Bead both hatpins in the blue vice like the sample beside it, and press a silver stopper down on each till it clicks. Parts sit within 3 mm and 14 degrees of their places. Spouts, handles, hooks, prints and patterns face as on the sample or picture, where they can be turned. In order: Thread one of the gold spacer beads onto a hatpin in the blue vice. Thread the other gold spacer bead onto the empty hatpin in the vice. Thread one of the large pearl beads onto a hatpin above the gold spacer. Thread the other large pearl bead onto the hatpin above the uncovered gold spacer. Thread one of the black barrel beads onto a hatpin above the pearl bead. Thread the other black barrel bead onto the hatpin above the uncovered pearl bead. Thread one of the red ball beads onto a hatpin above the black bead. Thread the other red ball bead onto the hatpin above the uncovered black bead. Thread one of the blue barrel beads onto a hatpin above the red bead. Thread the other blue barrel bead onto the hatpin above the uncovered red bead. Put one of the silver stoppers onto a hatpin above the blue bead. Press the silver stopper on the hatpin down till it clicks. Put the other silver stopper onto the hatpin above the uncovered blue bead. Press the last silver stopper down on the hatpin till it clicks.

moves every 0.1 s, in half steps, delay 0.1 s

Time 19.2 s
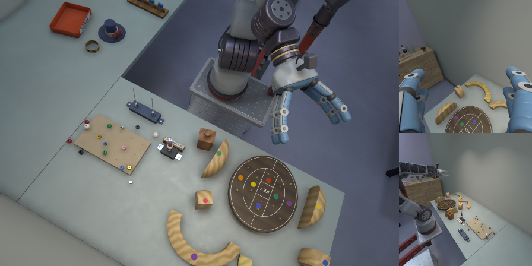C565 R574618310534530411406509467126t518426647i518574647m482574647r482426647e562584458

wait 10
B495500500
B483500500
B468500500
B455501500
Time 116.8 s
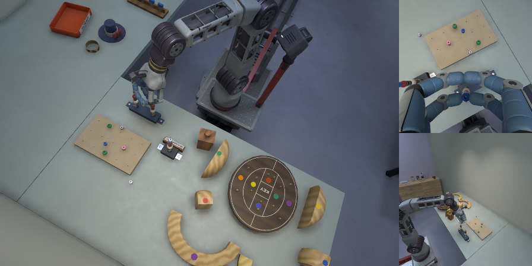C565 R475700372466591476441499581000t518492630i518505630m482513631r482488630e572656442

R509516508
R504518502
R500520500
R500524500
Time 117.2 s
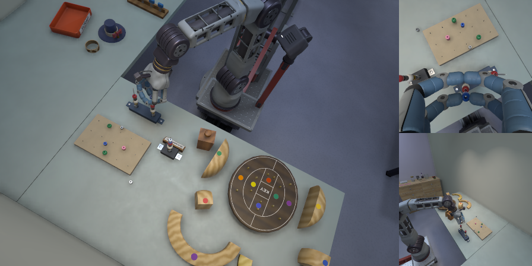C565 R477704373466591476441499581000t518492630i518505630m482513631r482488630e574656444

R500536500
R500546500
R500544500
R500532500
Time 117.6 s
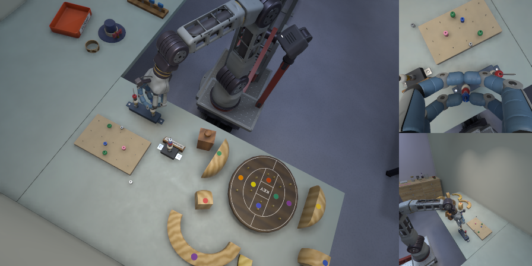C565 R477711373466591476441499581000t518492630i518505630m482513631r482487630e574656444

R500518500
hold
hold
hold
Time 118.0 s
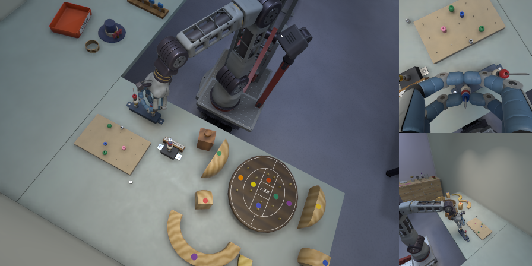C565 R477716373466591476441499581000t518492630i518505630m482513630r482487630e575656444

Rt500500499i500499499
R498500499t500496500i500505500m500501499r500499500
Rt500492500i500511500m500504500r500496500
Rt500492501i500512501m500505501r500495501
Rm500504501
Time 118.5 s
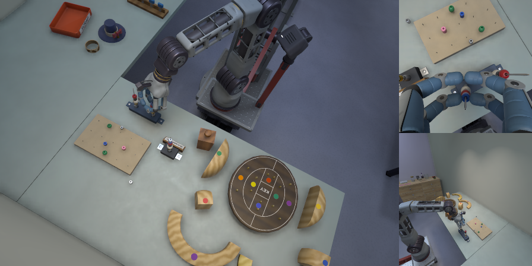C565 R477716373466591476441499581005t518488630i518509630m482514630r482486630e574656444

Rm500502500
Rr500499500
hold
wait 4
R500484500
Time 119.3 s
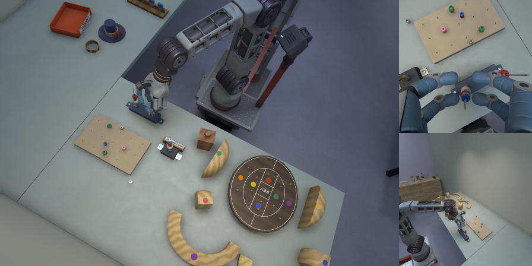C565 R477716373466591476441499581019t518482631i518517631m482517630r482482631e574656444

R497470497
R479462482500498500500
R458464467499494502500
R440480452497492501500
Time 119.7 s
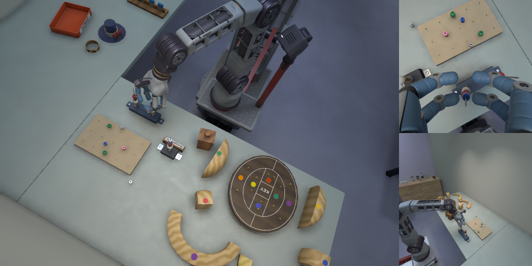C565 R475710372466591475440499580019t518482631i518517631m482517630r482482631e573656443

R430500444497492501500
R427522442499492502500
R429532443498492504500
R432540445497492503500
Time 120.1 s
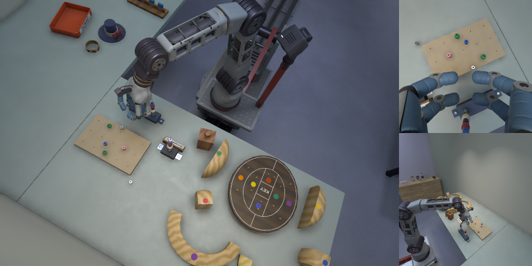C565 R461710360467590473436500577019t518482631i518517631m482517630r482482631e558658433

R435546448497492503500
R435550448498490504500
R437550449498490504500
R442548453497492501500
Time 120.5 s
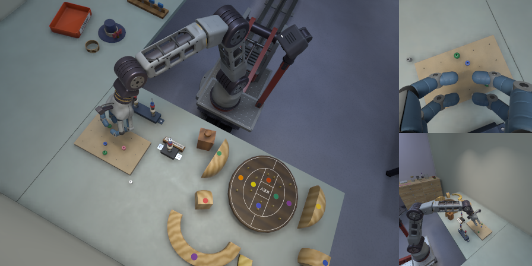C565 R446719349467589469431499572019t518482631i518517631m482517630r482482631e544663422

R448546458497494501500
R464540472
R482530486499498502500
R493514495
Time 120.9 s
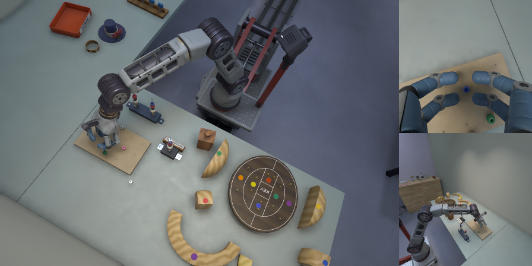C565 R435729340468589467427500569019t518482631i518517631m482517630r482482631e532669415

hold
R500500500
hold
R500502500
R502512501
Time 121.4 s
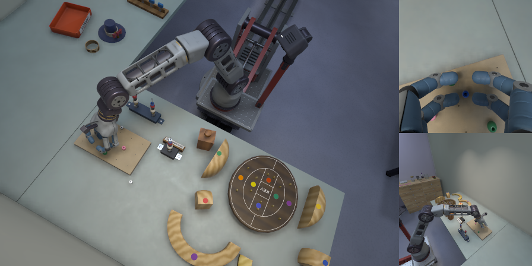C565 R435731339468589467427499568019t518482631i518517631m482517630r482482631e532669414

R502522501
R500522500
R500520500
R500520500
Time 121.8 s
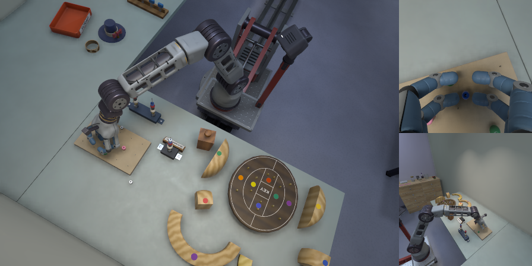C565 R435735339468589467427499568019t518482631i518517631m482517630r482482631e532669414

R500518500
R500510500
hold
Rt500502500i500498500m500498500r500502500
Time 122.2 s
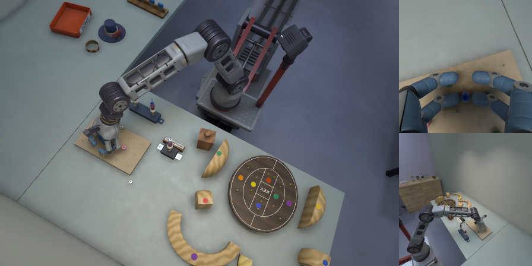C565 R435738339468589467427499568019t518482631i518517631m482517630r482482631e531670414

Rt500506500i500494500m500495500r500505500
Rr500505500
Ri500494500m500495500r500505500
Rt500503500i500494500m500495500r500505500
Rt500503500i500494500m500500499r500500499
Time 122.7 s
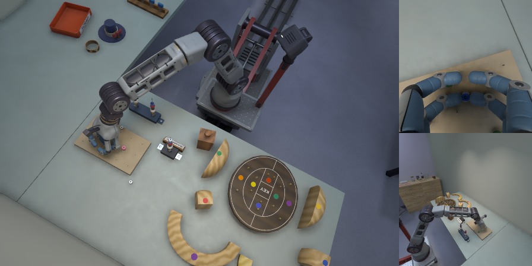C565 R435738339468589467427499568007t518488631i518511631m482513631r482487631e531670414

Rt500503499i500494499m500501499r500500499
Rt500504499
Rt500504500
Rt500504500
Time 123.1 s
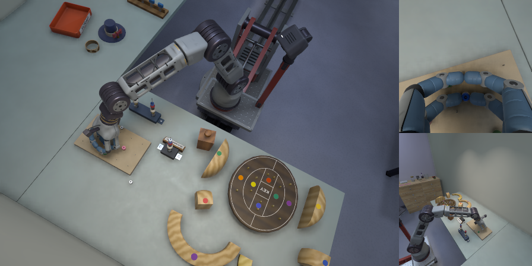C565 R435738339468589467427499568000t518491630i518506631m482514630r482487631e531670414

Rt500499499m500499499r500501499
Rt500500498i500496497m500497498r500504498
Rm500497499
Rt500502499i500496498m500497499
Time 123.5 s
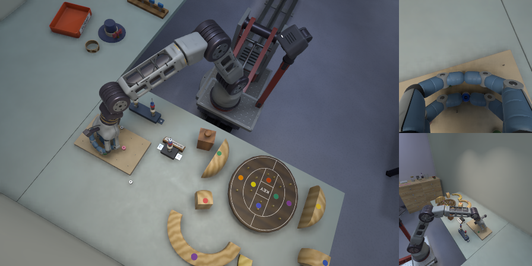C565 R435738339468589467427499568000t518492630i518505630m482513630r482488630e531670414

Rr500503499
Rm500497499
hold
hold
R500492500
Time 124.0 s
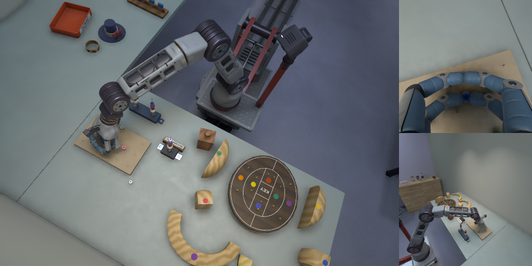C565 R435738339468589467427499568000t518492630i518505630m482513630r482488630e531670414

R500482500
R503470508500502500500
R508460517500504500500
R517450536500508500500
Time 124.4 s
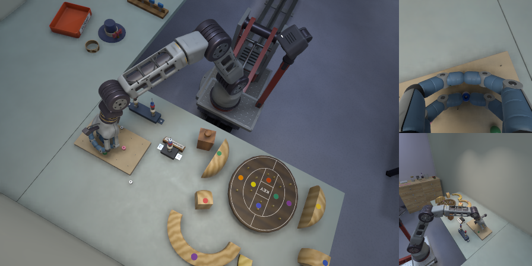C565 R435735340468589467428499569000t518492630i518505630m482513630r482488630e532669414

R526444557501512498500
R532442568501516498500
R534444569503516497500
R534446569503516497500t500501499
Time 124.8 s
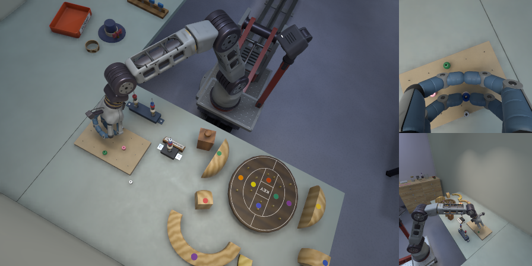C565 R440723351466589470434500575000t518492630i518505630m482513630r482488630e540664422

R533446571502516496500
R535444571501516498500i500498498
R534446569503516497500
R531448565503516497500i500498499
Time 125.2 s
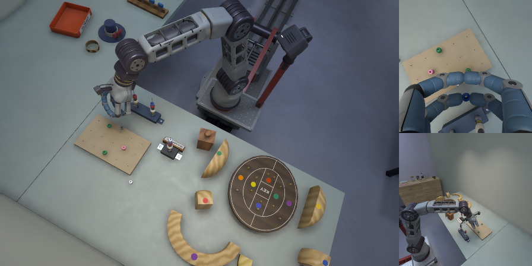C565 R448711366464590475443500582000t518492630i518504630m482513630r482488630e551659430

R527456558503514497500
R522466544503510499500
R513478530501506498500
R505490513501504498500
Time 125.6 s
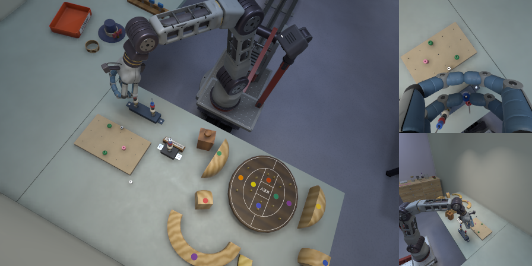C565 R454701379463591480452499588000t518492630i518505630m482513630r482488630e559657436

R501496503
hold
hold
R511504505
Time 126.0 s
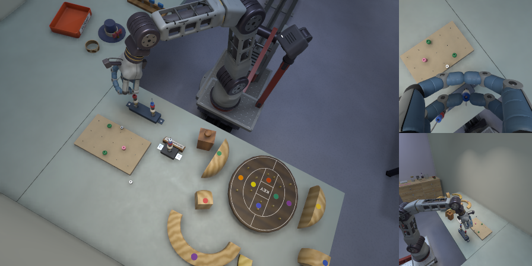C565 R454700381463591481453500588000t518492630i518505630m482513630r482488630e560657436

R521508511
R523510512
R518512510
R511514505
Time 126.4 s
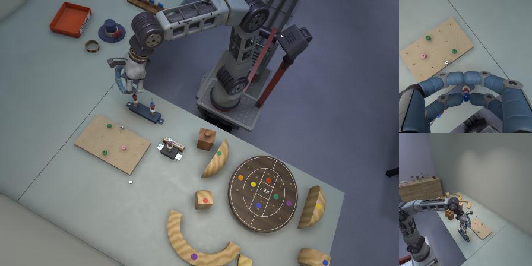C565 R458701383463591481453499588000t518492630i518505630m482513630r482488630e563656438

R504518502500500500500
R500520500
R500524500
R502536501
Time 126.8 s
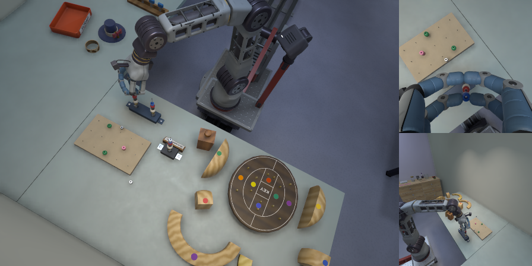C565 R459706383463591481453499588000t518492630i518505630m482513630r482488630e565656439

R500546500
R498544499
R500534500t500502499i500497498
R500518500
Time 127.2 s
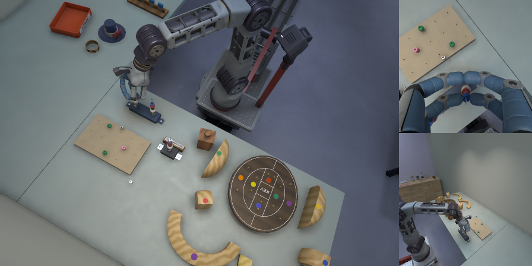C565 R459714383463591481453499588000t518492630i518505630m482513630r482488630e566656440

Ri500497499
hold
hold
Rt500500499i500499499m500498499r500502499
Rt500497500i500504500m500500499r500499500
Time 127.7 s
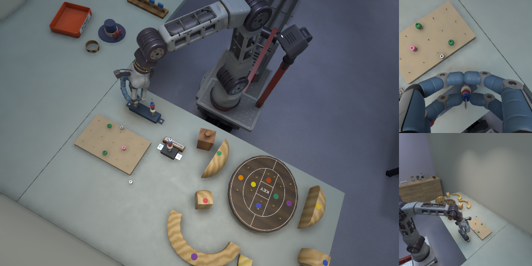C565 R459716383463591481453499588000t518492630i518505630m482513630r482488630e566656440

Rt500493500i500510500m500503500r500497500
Rt500493501i500511501m500503501r500496501
Rm500503501r500496501
Ri500504500r500498500
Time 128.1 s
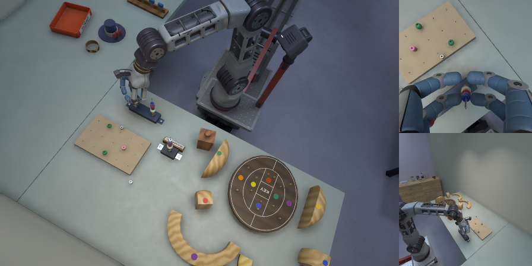C565 R459716383463591481453499588010t518486630i518512630m482515630r482486630e566656440

Rr500499500
hold
Ri500501500
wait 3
R500484500
R500466500
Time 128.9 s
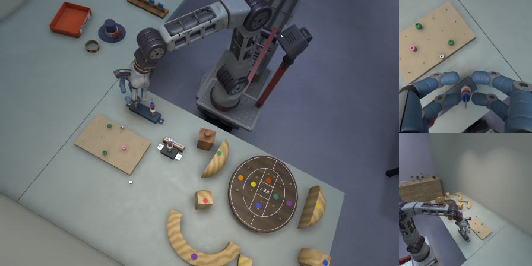C565 R459716383463591481453499588017t518484631i518517631m482517631r482484631e566656440

R501442498
R501422494500498500500
R500416474500494500500
R502426451500490500500
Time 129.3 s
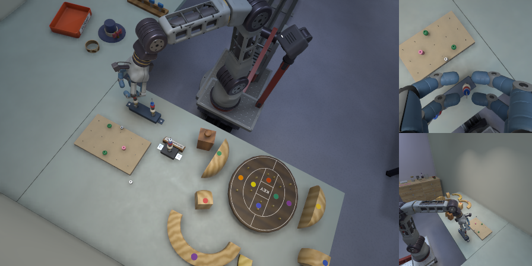C565 R459704383463591481453499588017t518484631i518517631m482517631r482484631e565656439

R502452425500486500500
R503478408500484500500
R503502401500482500500
R503514403500480500500
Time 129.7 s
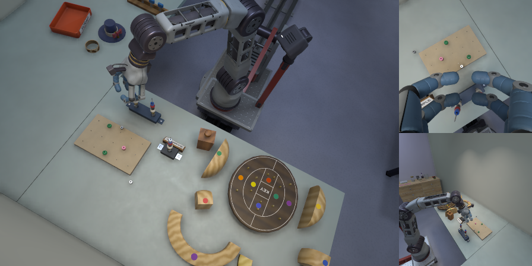C565 R460693368465591478445499583017t518484631i518517631m482517631r482484631e558658433

R502528405500480500500
R503538408498480499500
R504546410498480499500
R504552415500480500500
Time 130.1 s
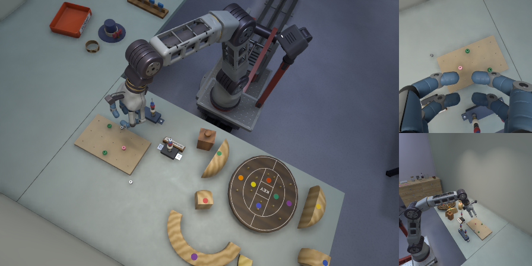C565 R461698347469591473433499574017t518484631i518517631m482517631r482484631e550661423

R502554414500480500500
R502552414498480499500
R504554415498482499500
R505554417500482500500
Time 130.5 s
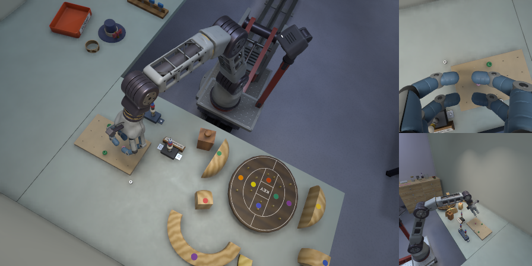C565 R461709327474591469422499563017t518484631i518517631m482517631r482484631e544665413

R502558418499480502500
R503562423497482501500
R504566436498486499500
R502568455500490500500
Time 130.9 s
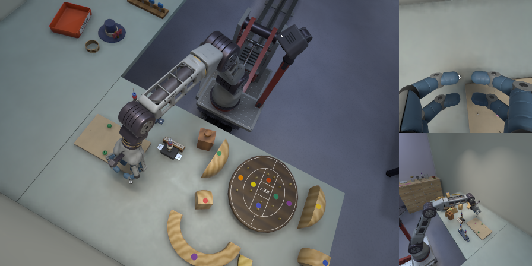C565 R462722309478591466415499552017t518484631i518517631m482517631r482484631e538671402

R500558476500494500500
R499542491
R500520500
R500506500
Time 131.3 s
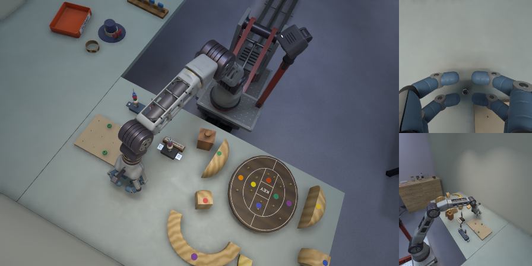C565 R462734303480591465412499547017t518484631i518517631m482517631r482484631e535675397

R500500500
hold
R500502500
R500510500
R502520501
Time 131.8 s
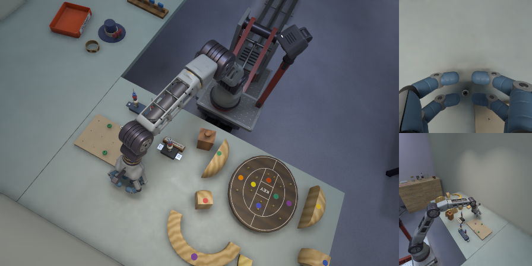C565 R462735303480591465412499547017t518484631i518517631m482517631r482484631e535675397

R503524499
R501522498
R500520500
R500516500
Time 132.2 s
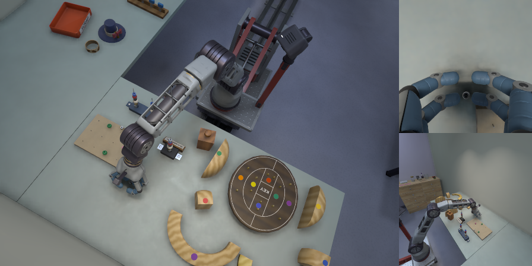C565 R463740303480591465412499547017t518484631i518517631m482517631r482484631e535675397

R500510500
hold
hold
Rt500502500i500498500m500498500r500502500
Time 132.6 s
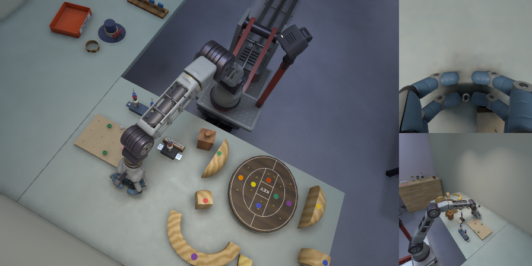C565 R463742303480591465412499547017t518484631i518517631m482517631r482484631e535675397

Rt500505500i500495500m500495500r500505500
hold
Rt500504500i500495500m500495500r500505500
Rt500503500i500495500m500498500r500505500
Rt500503500i500495500m500500499r500500499
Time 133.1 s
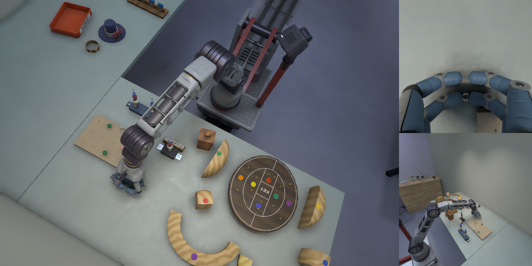C565 R463742303480591465412499547007t518489631i518512631m482513631r482488631e535675397

Rt500504500i500495500m500500499
Rt500504500i500495500r500499499
Rt500504500
Rt500500499i500498498m500498499r500503499
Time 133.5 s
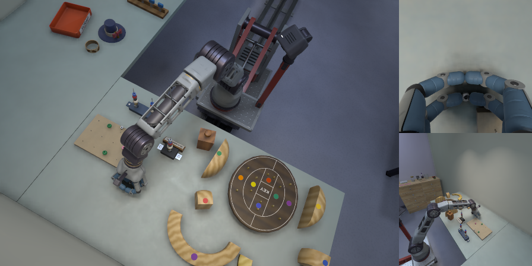C565 R463742303480591465412499547000t518493631i518507631m482513631r482487631e535675397

Rt500500498i500497497m500496498r500504498
Rt500501498i500496497m500495498r500505498
hold
Rm500496499r500504499
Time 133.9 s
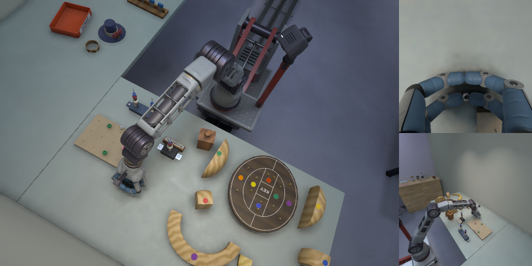C565 R463742303480591465412499547000t518492630i518506630m482512630r482488630e535675397

Ri500497499
hold
R500492500t500502499
R499480502
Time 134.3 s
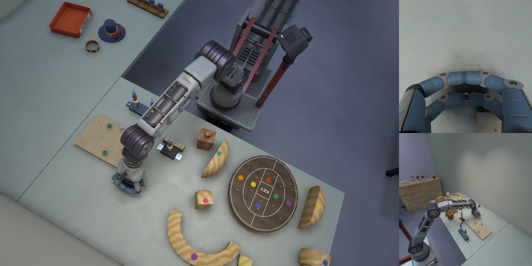C565 R463742303480591465412499547000t518493630i518505630m482512631r482489631e535675397

R502466516500502500500
R505456533500506500500
R510448559500512500500
R512448579500516500500
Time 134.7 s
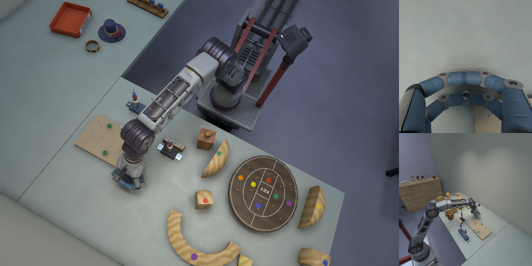C565 R463736306479591465413499549000t518493630i518505630m482512631r482489631e537673400

R513446591500518500500
R514448593501518498500
R514450593501516498500
R514450593502518501500
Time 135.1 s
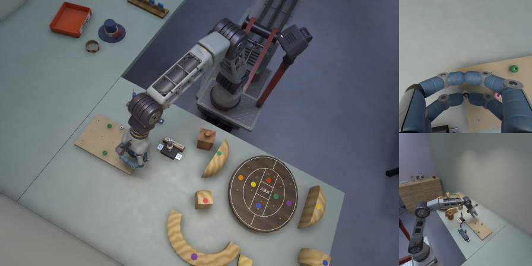C565 R466724325475591467420500560000t518493630i518505630m482512631r482489631e546664414

R515450591502518501500
R514450593503518499500
R514450593501518498500
R515450591501518498500t500501499
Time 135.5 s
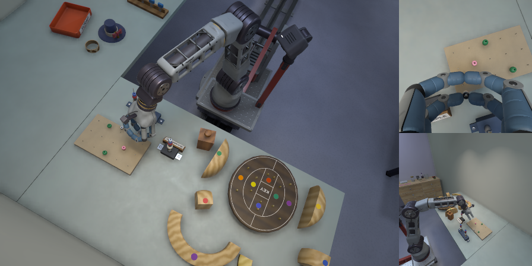C565 R469713345471591471429500570000t518493630i518505630m482512631r482489631e556659428

R513452586502516501500i500498498
R512458579502514501500
R510466563501512498500
R506478542501508498500i500498499
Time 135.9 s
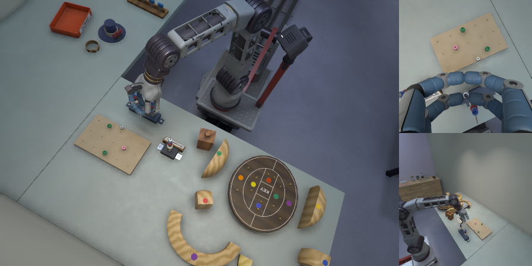C565 R472703365468591475438500578000t518492630i518505630m482512631r482489631e566656438

R503490519502504501500
R501498507502502501500
R500500500
hold
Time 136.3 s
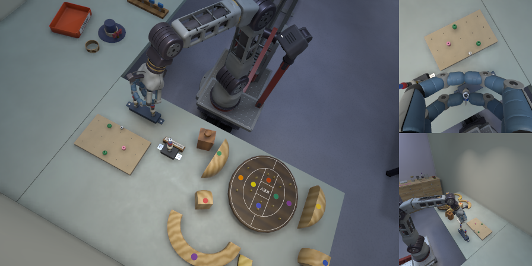C565 R473700370467591476441499581000t518492630i518505630m482512631r482489631e569656440

hold
hold
R510502507
R519506512
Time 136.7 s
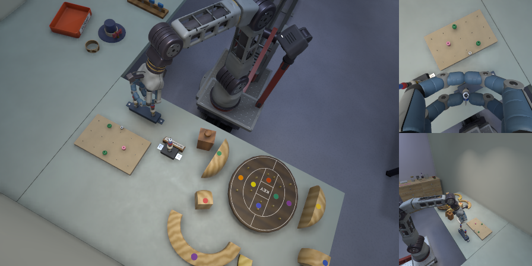C565 R473700370467592477441499581000t518492630i518506630m482512631r482489631e569656440

R522508516
R520510513
R514512508
R505516504
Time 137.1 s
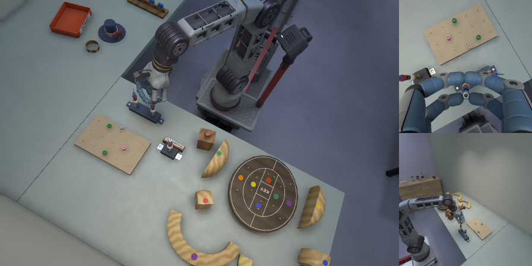C565 R478702373467591477441499581000t518492630i518506630m482512631r482489631e573656444

R500518500
R500520500
R500528500t500502499i500497499
R500534500
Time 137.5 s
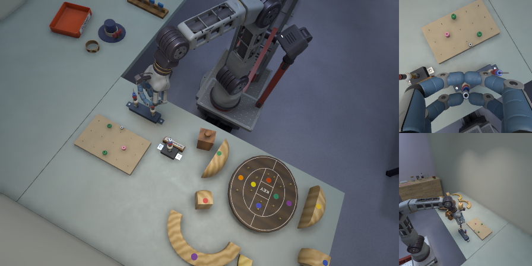C565 R478706374467591477441499581000t518492630i518506630m482512631r482489631e574656444

R500532500
R500526500
R500516500
hold
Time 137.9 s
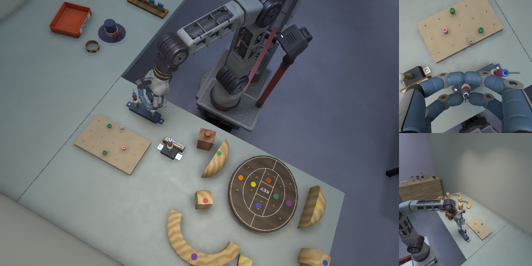C565 R478712374467591477441499581000t518493630i518505630m482512630r482489631e574656444

Rt500501499
hold
Ri500498498
Rt500499500i500501499m500499499r500501499
Rt500494500i500508500m500502499r500498499
Rt500491501i500511501m500504500r500495500
